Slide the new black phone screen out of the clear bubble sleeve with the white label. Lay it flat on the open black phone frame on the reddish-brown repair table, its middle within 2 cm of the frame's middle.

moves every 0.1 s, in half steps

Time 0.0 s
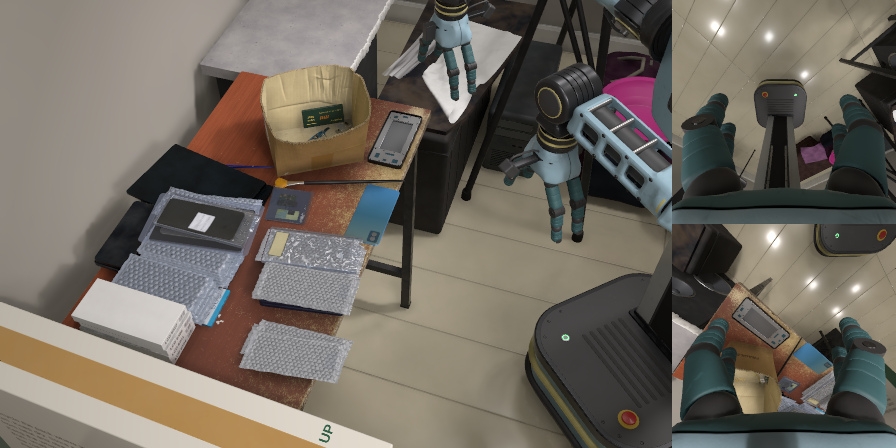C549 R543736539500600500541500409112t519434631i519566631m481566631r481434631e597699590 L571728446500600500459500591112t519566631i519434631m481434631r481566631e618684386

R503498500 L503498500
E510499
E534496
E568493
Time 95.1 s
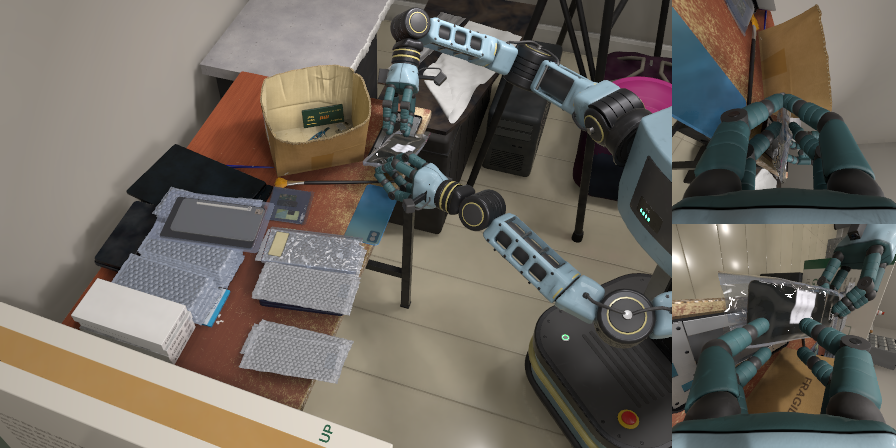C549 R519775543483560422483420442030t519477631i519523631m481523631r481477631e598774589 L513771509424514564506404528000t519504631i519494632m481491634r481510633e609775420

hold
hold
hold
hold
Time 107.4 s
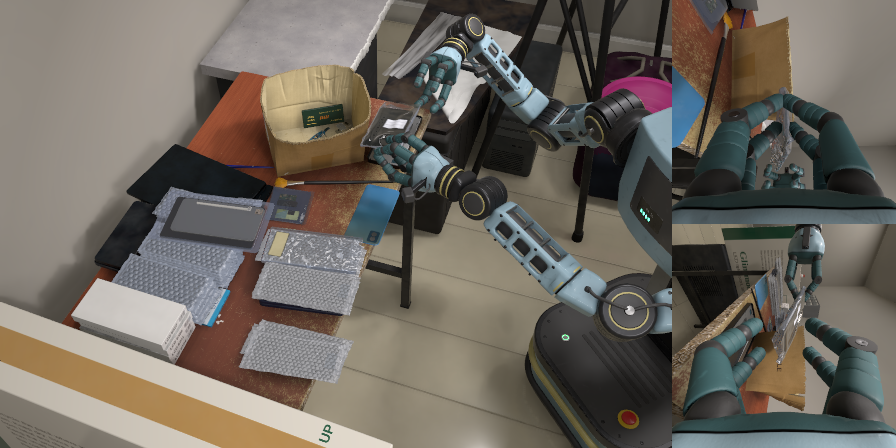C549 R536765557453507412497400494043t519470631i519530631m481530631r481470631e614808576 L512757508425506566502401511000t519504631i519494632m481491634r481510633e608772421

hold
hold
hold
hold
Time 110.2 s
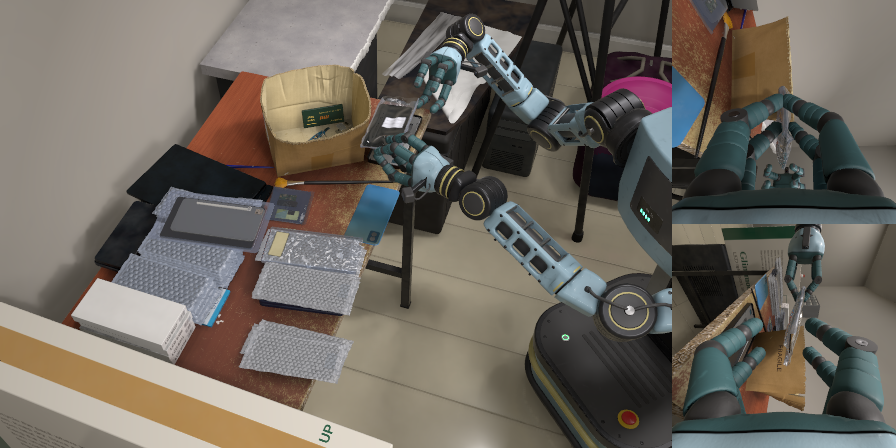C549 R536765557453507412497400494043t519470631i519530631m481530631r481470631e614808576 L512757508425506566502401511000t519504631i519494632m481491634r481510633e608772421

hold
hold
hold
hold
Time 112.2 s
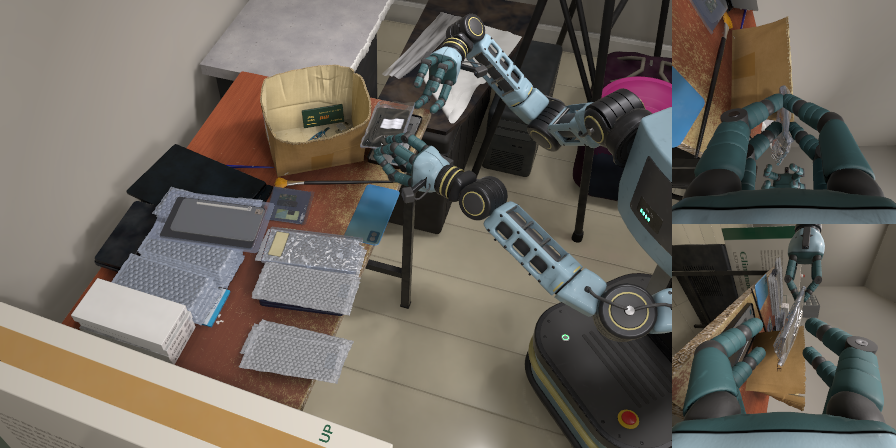C549 R536765557453507412497400494043t519470631i519530631m481530631r481470631e614808576 L512757508425506566502401511000t519504631i519494632m481491634r481510633e608772421

hold
hold
hold
hold
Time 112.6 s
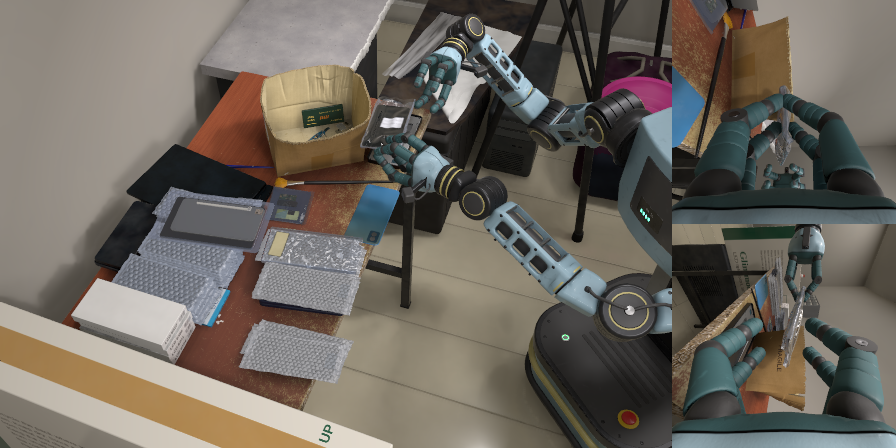C549 R536765557453507412497400494043t519470631i519530631m481530631r481470631e614808576 L512757508425506566502401511000t519504631i519494632m481491634r481510633e608772421

hold
hold
hold
hold
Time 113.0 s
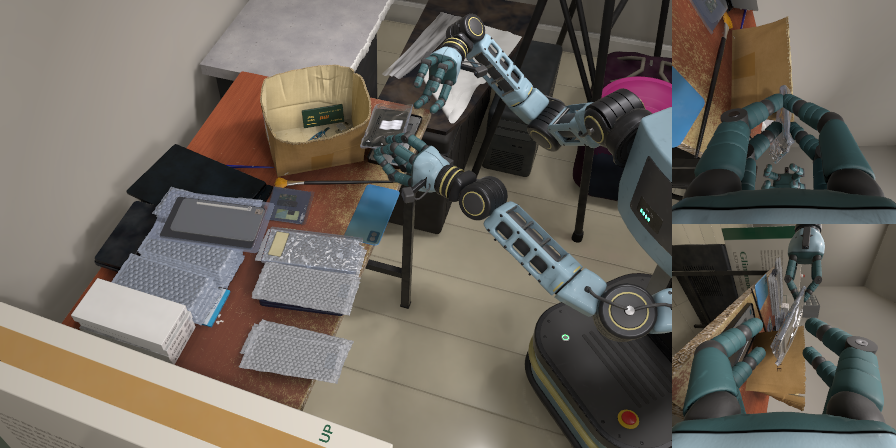C549 R536765557453507412497400494043t519470631i519530631m481530631r481470631e614808576 L512757508425506566502401511000t519504631i519494632m481491634r481510633e608772421

hold
hold
hold
hold
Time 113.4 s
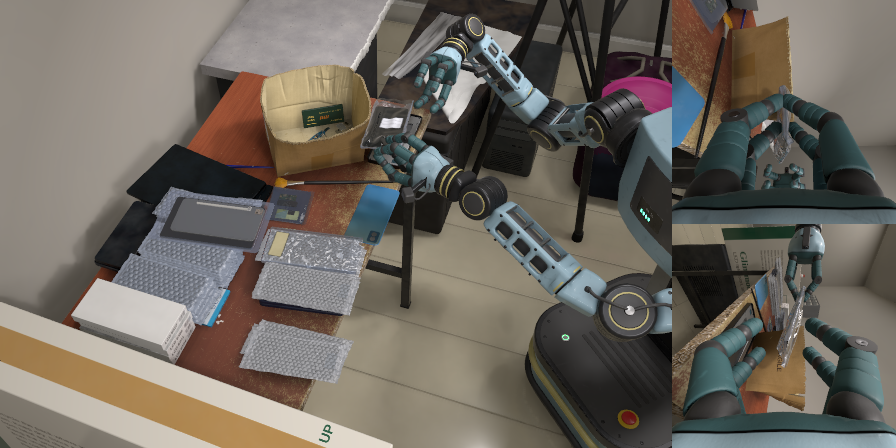C549 R536765557453507412497400494043t519470631i519530631m481530631r481470631e614808576 L512757508425506566502401511000t519504631i519494632m481491634r481510633e608772421

hold
hold
hold
hold
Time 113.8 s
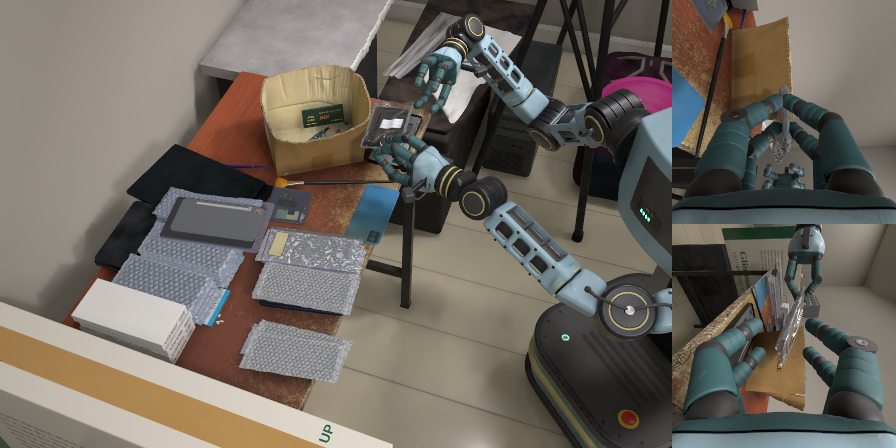C549 R536765557453507412497400494043t519470631i519530631m481530631r481470631e614808576 L512757508425506566502401511000t519504631i519494632m481491634r481510633e608772421

hold
hold
hold
hold
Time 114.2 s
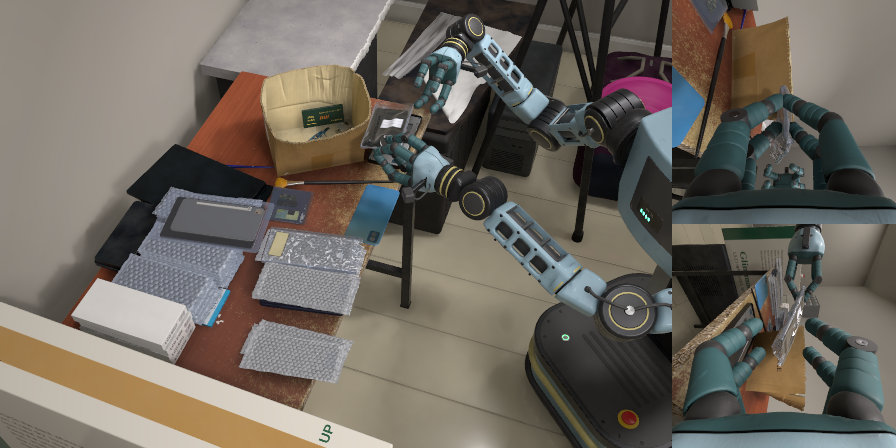C549 R536765557453507412497400494043t519470631i519530631m481530631r481470631e614808576 L512757508425506566502401511000t519504631i519494632m481491634r481510633e608772421

hold
hold
hold
hold
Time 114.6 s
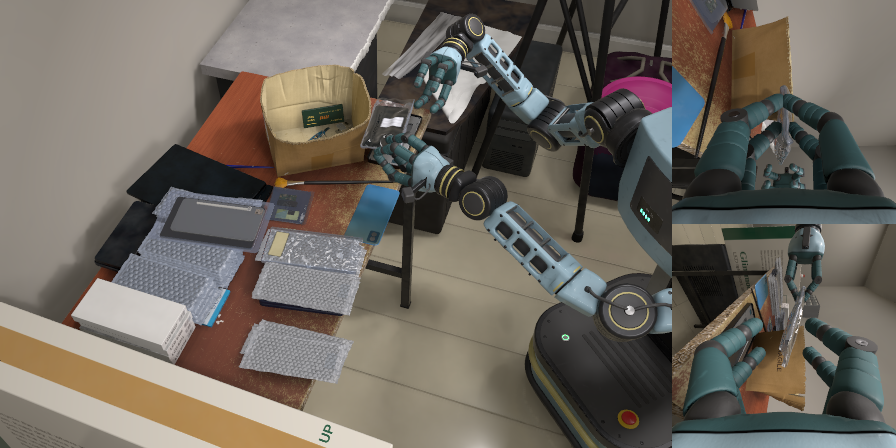C549 R536765557453507412497400494043t519470631i519530631m481530631r481470631e614808576 L512757508425506566502401511000t519504631i519494632m481491634r481510633e608772421

hold
hold
hold
hold
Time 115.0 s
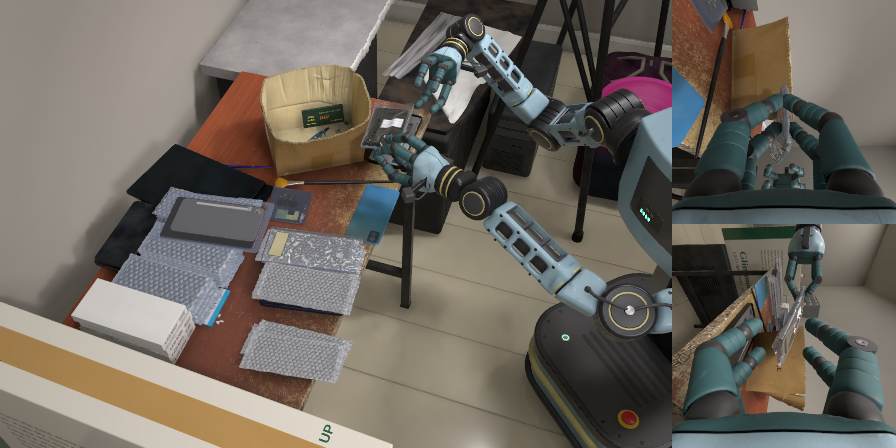C549 R536765557453507412497400494043t519470631i519530631m481530631r481470631e614808576 L512757508425506566502401511000t519504631i519494632m481491634r481510633e608772421

hold
hold
hold
hold
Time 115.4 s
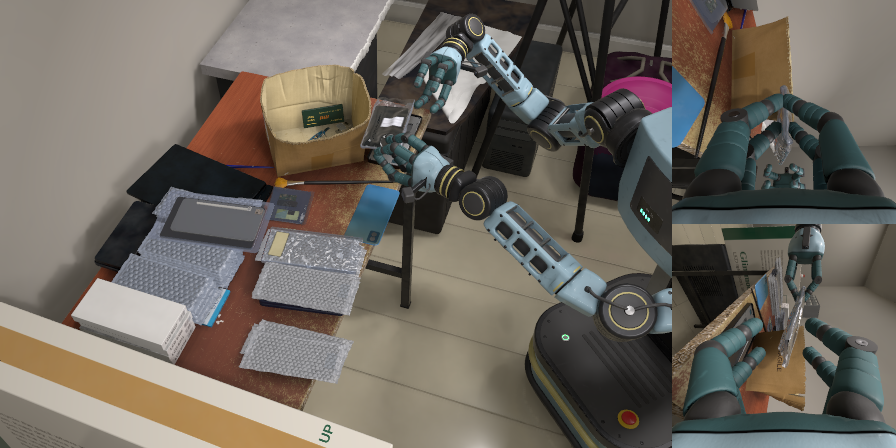C549 R536765557453507412497400494043t519470631i519530631m481530631r481470631e614808576 L512757508425506566502401511000t519504631i519494632m481491634r481510633e608772421

hold
hold
hold
hold
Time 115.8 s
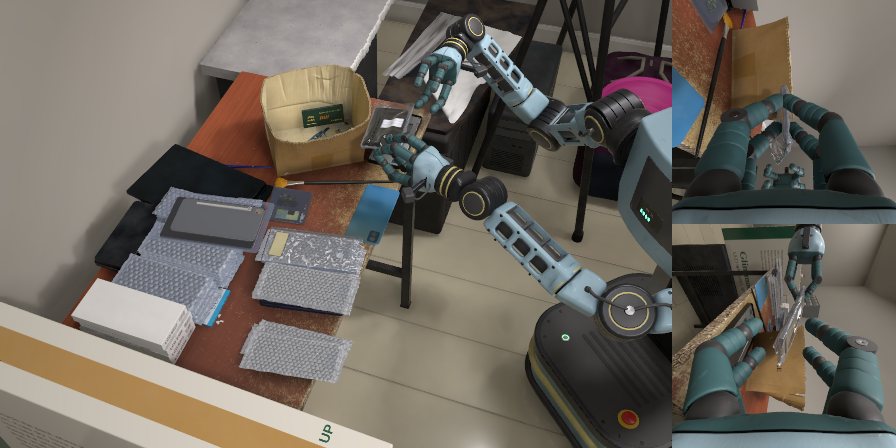C549 R536765557453507412497400494043t519470631i519530631m481530631r481470631e614808576 L512757508425506566502401511000t519504631i519494632m481491634r481510633e608772421

hold
hold
hold
hold
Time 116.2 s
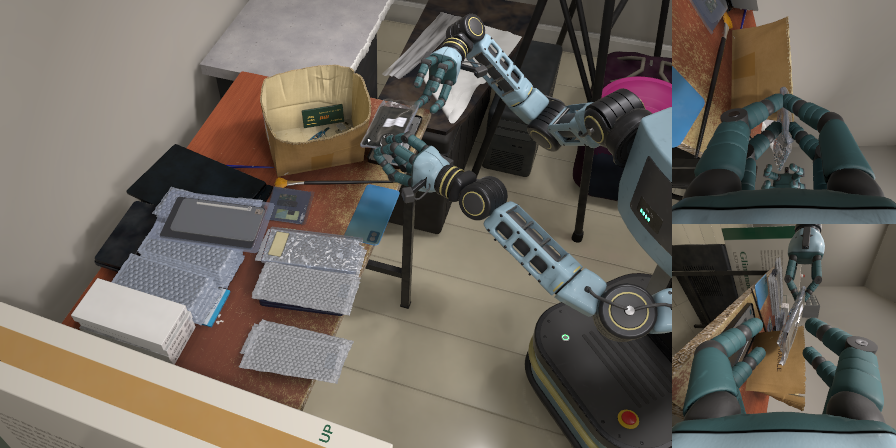C549 R536765557453507412497400494043t519470631i519530631m481530631r481470631e614808576 L512757508425506566502401511000t519504631i519494632m481491633r481510633e608772421

hold
hold
hold
R478500502498486500500t500495500i500505500m500505500r500495500
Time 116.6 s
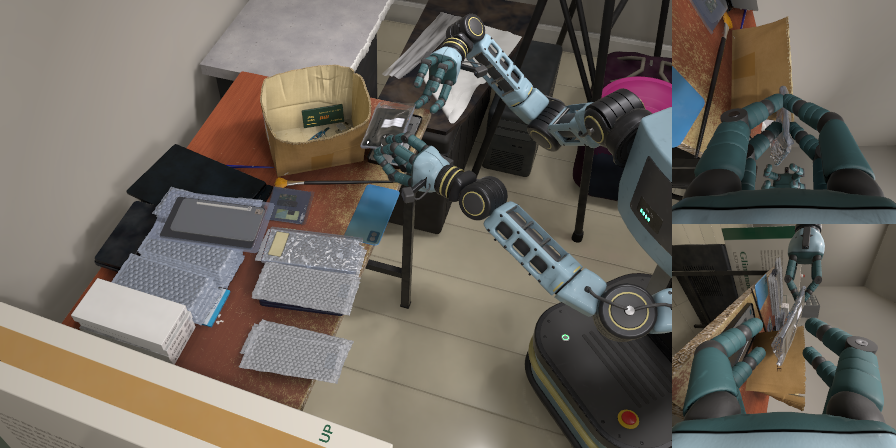C549 R536765557453507412497400494043t519470631i519530631m481530631r481470631e614808576 L512757508425506566502401511000t519504631i519494632m481491634r481510633e608772421

R454500503496472503500
R437500498492466503500
R436500490492468503500t500498500e432442519
R444498479492478503500
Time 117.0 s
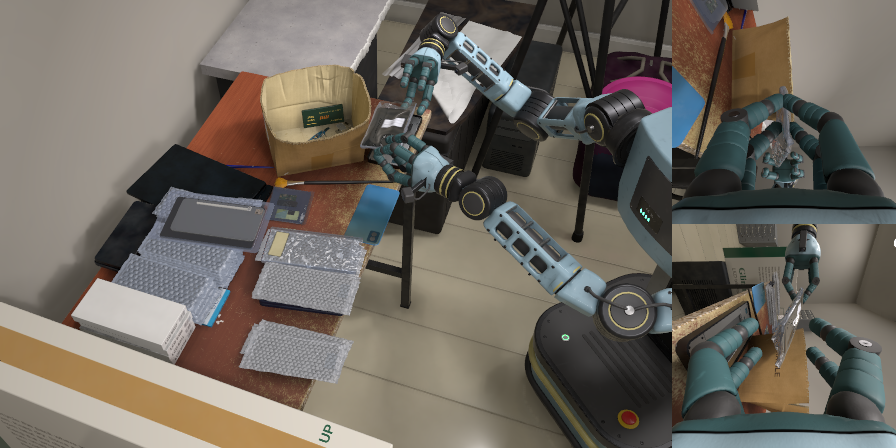C549 R527765556469503405499400497052t519466631i519534631m481534631r481466631e604801579 L512757508425506565502401511000t519504631i519494632m481491634r481510633e608772421

R454496469494484503500t500505500i500495500m500495500r500505500
R467496461
R477494457t500505500
R487492458t500501500i500498500m500498500r500502500
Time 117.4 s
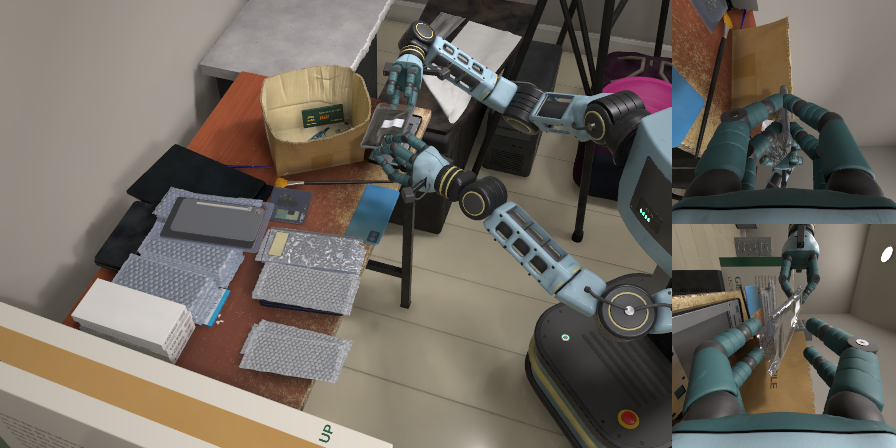C549 R521765551476500403500400500045t519470631i519531631m481531631r481469631e598797579 L512757508425506566502401511000t519504631i519494632m481491634r481510633e608772421

R492492461t500505499i500493499m500493499r500507499
R496494474t500502500i500498500m500498500r500502500
R500496486t500505499i500493499m500493499r500507499
Rt500499501i500502501m500501501r500499501
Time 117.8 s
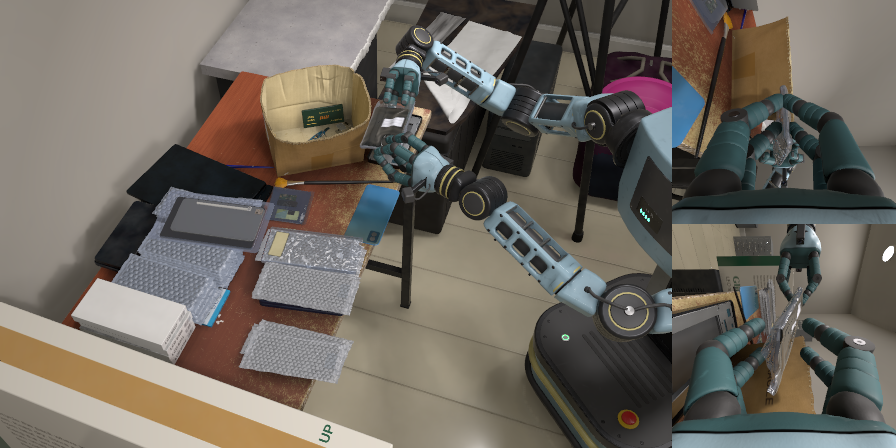C549 R519764546476500403500400500037t519473631i519526630m481526630r481473630e598798578 L512757508425506566502401511000t519504631i519494632m481491634r481510633e608772421

Rt500504501i500497501m500496501r500504501
Rt500504501i500497501m500496501r500504501
Rt500506500
Rt500506500i500495500m500495500r500505500
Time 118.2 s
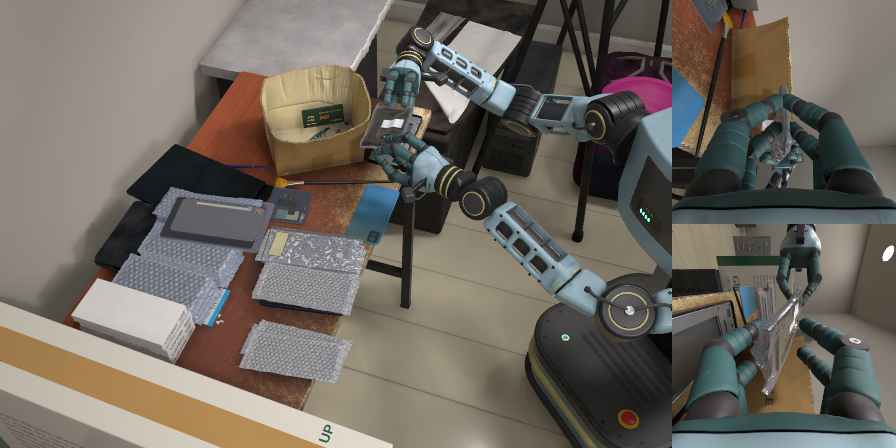C549 R519764545476500403500400500029t519478632i519523631m481522631r481477631e598798578 L512757508425506566502401511000t519504631i519494632m481491634r481510633e608772421

Rt500506500i500495500m500494500r500506500
Rt500506500i500495500
Rt500506500i500495500m500495500r500505500
Rt500506500i500495500m500494500r500505500
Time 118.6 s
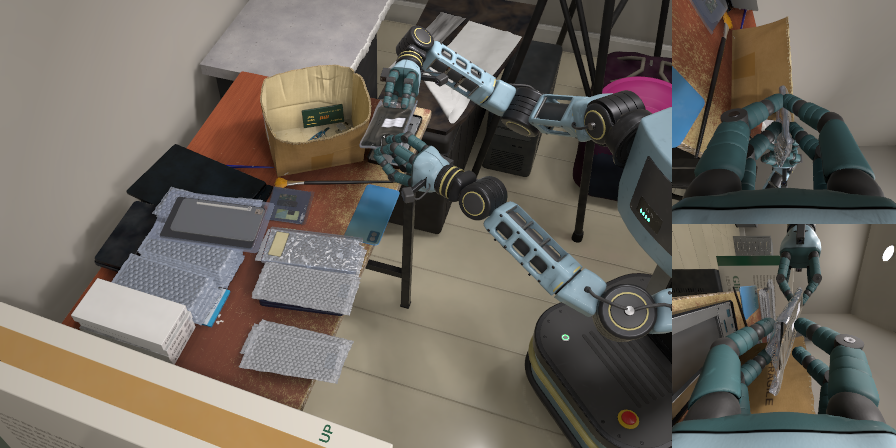C549 R519764545476500403500400500017t519485632i519518631m481517631r481483631e598798578 L512757508425506566502401511000t519504631i519494632m481491634r481510633e608772421

Rt500506500i500495500r500505500
Rt500506500i500495500m500495500r500505500
Rt500506500i500495500m500494500r500505500
Rt500506500i500495500r500505500
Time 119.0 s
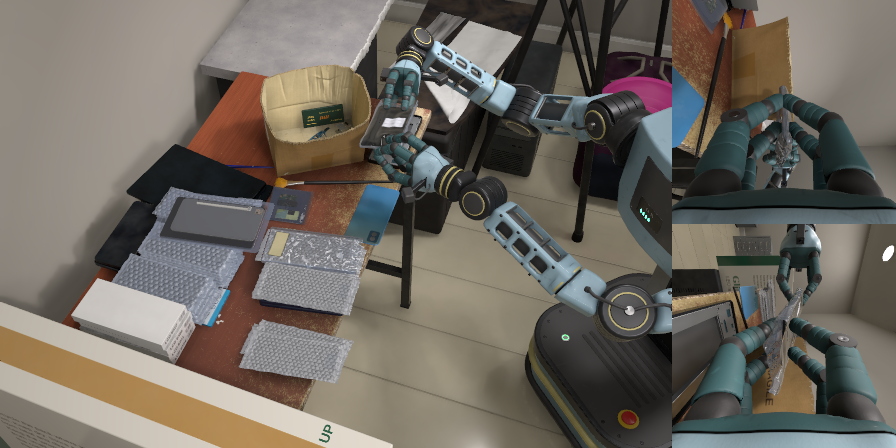C549 R519764546476500403500400500005t519491632i519513631m481511631r481489631e598798578 L512757508425506566502401511000t519504631i519494632m481491634r481510633e608772421

Rt500507499i500494500m500494500r500505500
Rt500503498i500493499m500493499r500506499
Ri500497499m500492499r500507499
Rt500506498i500494498m500495498r500505498
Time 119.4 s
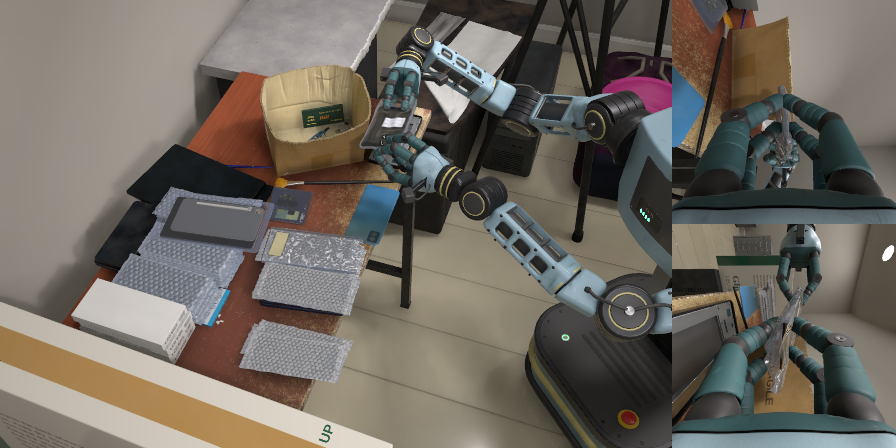C549 R519764546476500403500400500005t519492632i519513633m481510633r481489633e598798578 L512757508425506566502401511000t519504631i519494632m481491634r481510633e608772421

Rt500510497i500489496m500490496r500510496
Rt500512495i500485493m500487493r500514493
hold
Ri500485494
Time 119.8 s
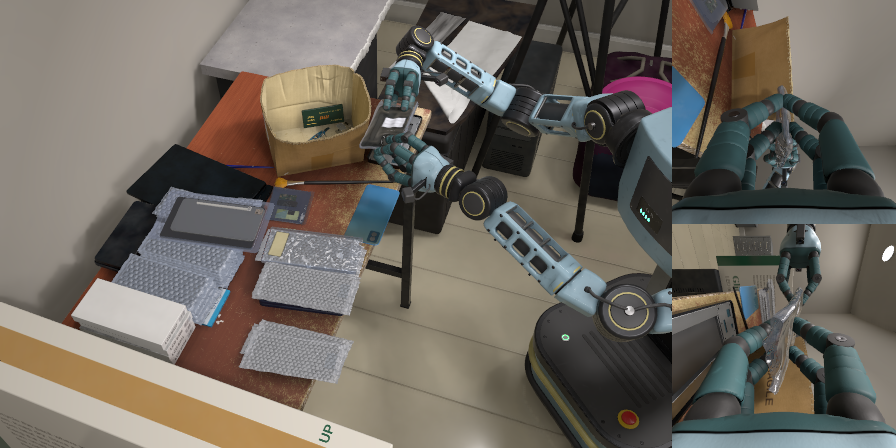C549 R519764546476500403500400500004t519493632i519513632m481510632r481490632e598798578 L512757508425506566502401511000t519504631i519494632m481491634r481510633e608772421

Rm500486494
hold
hold
hold
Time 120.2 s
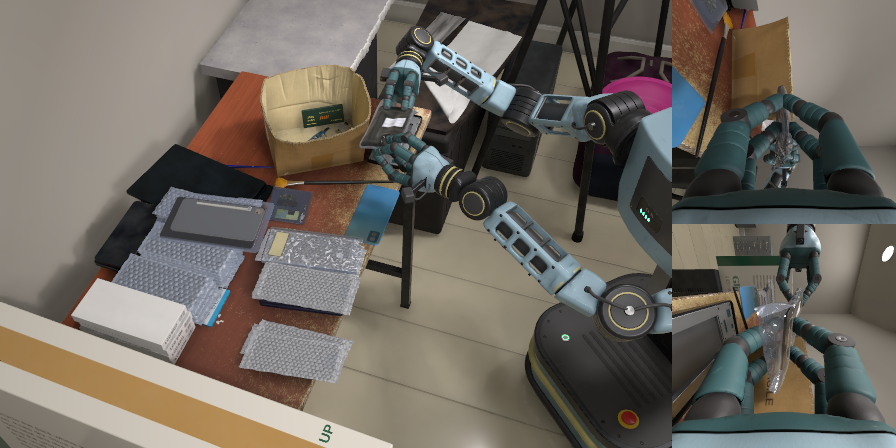C549 R519764546476500403500400500004t519493632i519513632m481510632r481490632e598798578 L512757508425506566502401511000t519504631i519494632m481491634r481510633e608772421

hold
hold
hold
hold
hold
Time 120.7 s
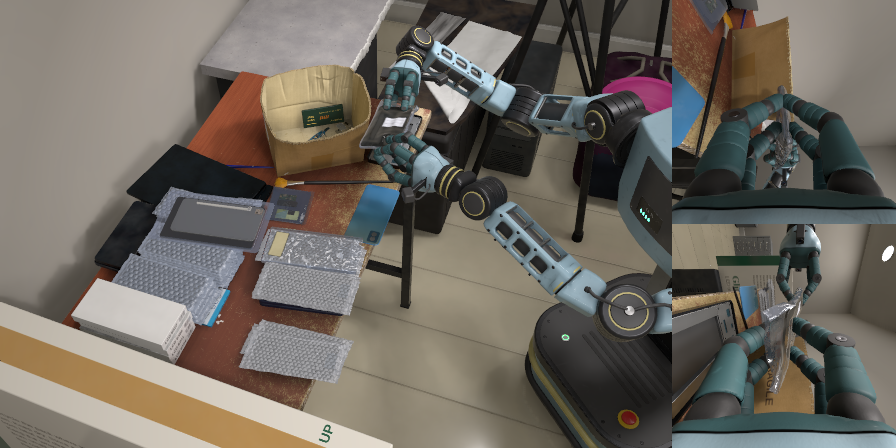C549 R519764546476500403500400500004t519493632i519513632m481510632r481490632e598798578 L512757508425506566502401511000t519504631i519494632m481491634r481510633e608772421

hold
hold
hold
hold
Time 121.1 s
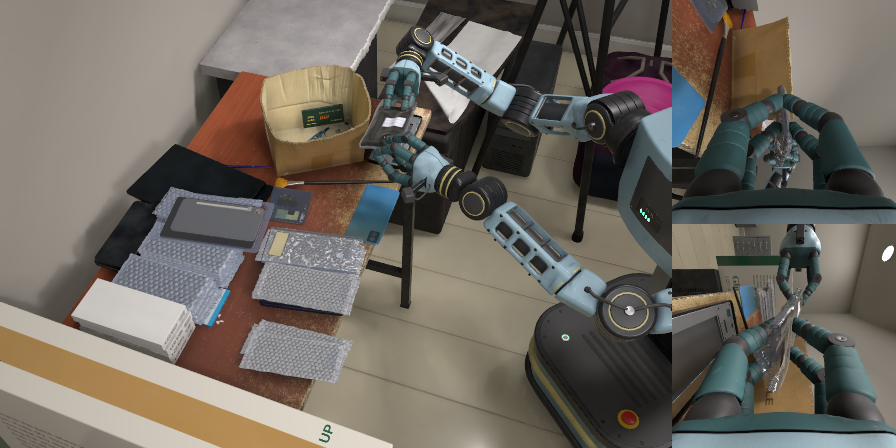C549 R519764546476500403500400500004t519493632i519513632m481510632r481490632e598798578 L512757508425506566502401511000t519504631i519494632m481491634r481510633e608772421

Rm500487494
Rt499510496i500486495m500487495r500512495
Ri500487495m500488495r500511495
R501496496t499509496
R501496494i500488495
R500496490m500489496r500511496
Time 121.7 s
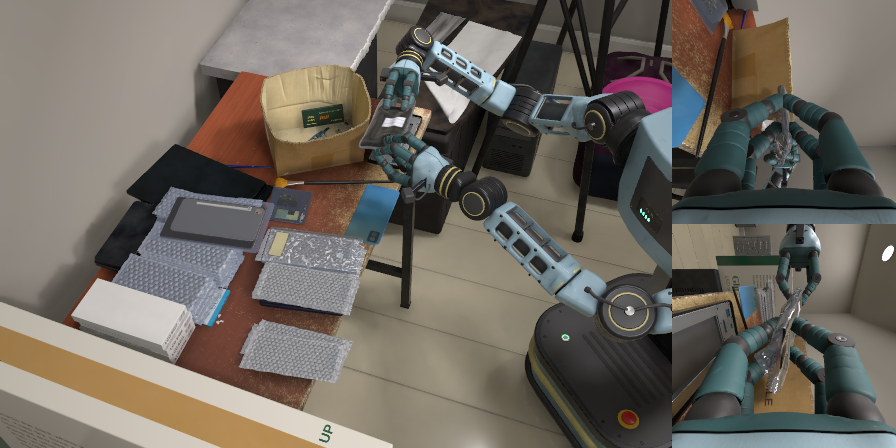C549 R519764545476500403500400500004t519493632i519513632m481510632r481490632e598798578 L512757508425506566502401511000t519504631i519494632m481491634r481510633e608772421

R500496486i500488496
R499496482r500510496
R499496480i500489496
R501496480m500490496
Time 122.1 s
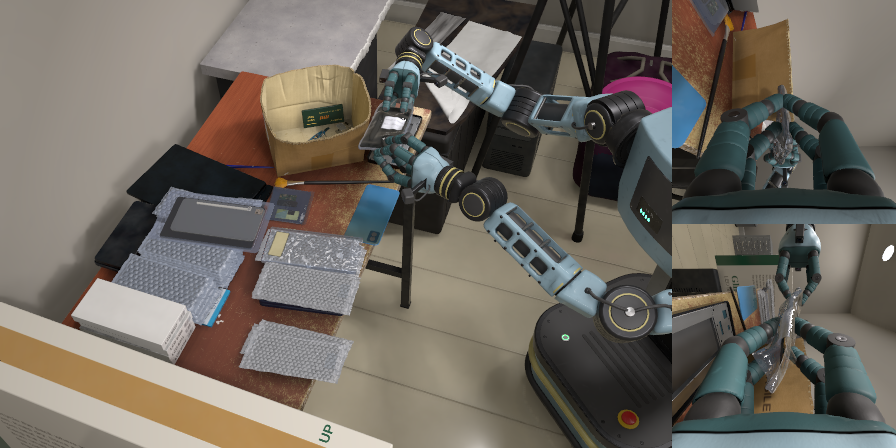C549 R518763543475500403500400500004t519493632i519513632m481510632r481489632e597798577 L512757508425506565502401511000t519504631i519494632m481491633r481510633e608772420

R501496480t500509497
R499494480
R498494478
R498494478
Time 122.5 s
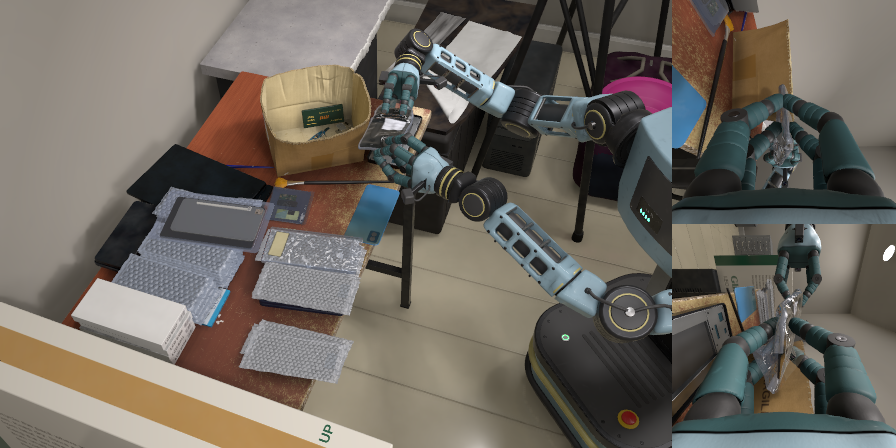C549 R518763542475500403500400500004t519492633i519512632m481510632r481489632e597798577 L512757508425506565502401511000t519504631i519494632m481491633r481510633e608772420

R498496478
R504498501t500510496 L504498499
hold
hold
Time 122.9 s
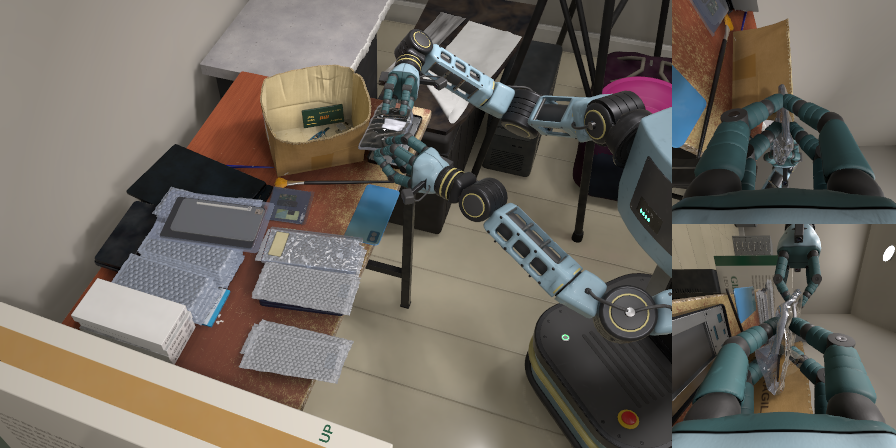C549 R518763541476500403500400500004t519492633i519512632m481509632r481489632e597798577 L512757508425506566502401511000t519504631i519494632m481491633r481510633e608772420

hold
hold
hold
hold
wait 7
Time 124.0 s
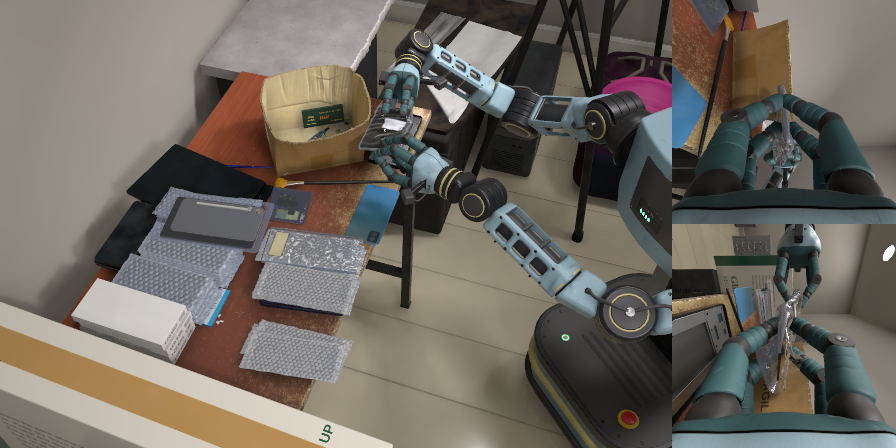C549 R518763541476500403500400500004t519493633i519513632m481509632r481489632e597798577 L512757507425506566502401511000t519504631i519494632m481491633r481510633e608772420

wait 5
R502500500i500489496r500510496
Rt499508496i500490496m500491497r500509496
Ri500491497m500492497
Rt500507497r500508497
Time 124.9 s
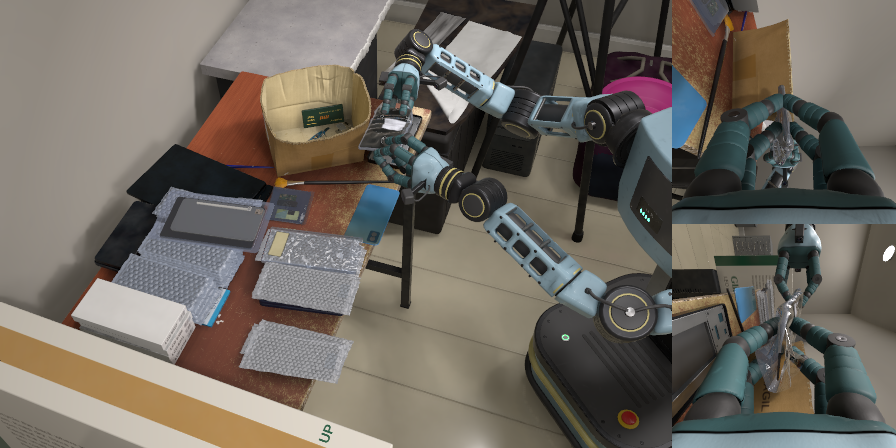C549 R518763541476500403500400500004t519493633i519513632m481510632r481489632e597798577 L512757507425506566502401511000t519504631i519494632m481491633r481510633e608772420

Rt500507497m500493497
R503498495
R503496493i500492497
R501496492m500493498r500507497
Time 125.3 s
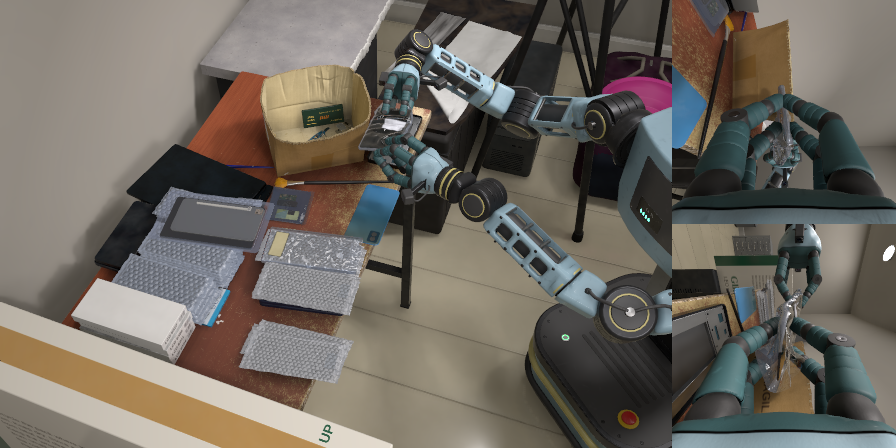C549 R518763541476500403500400500004t519493633i519513632m481510632r481489632e597798577 L512757507425506565502401511000t519504631i519494632m481491633r481510633e608772420

R500496490
R500496488
R500496488
R502498500 L504498499
